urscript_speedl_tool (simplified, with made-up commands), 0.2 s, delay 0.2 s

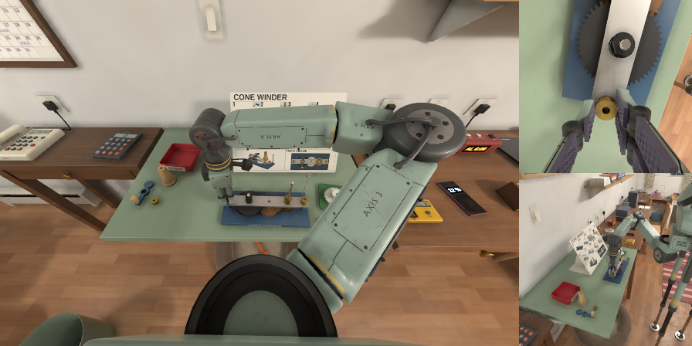R -103 462 308, 0 100 0, 18 0 -98, 23. Base. Head 1 49. Camera 542, 0 75 66, 100 0 0

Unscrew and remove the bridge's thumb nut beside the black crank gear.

speedl(in_tool([0.001, 0.000, 0.003, 0.00, 0.00, 0.02]), a=5)
rq_move(221)
set_base([0.000, 0.000, 0.00])
set_head([0.00, 0.00])
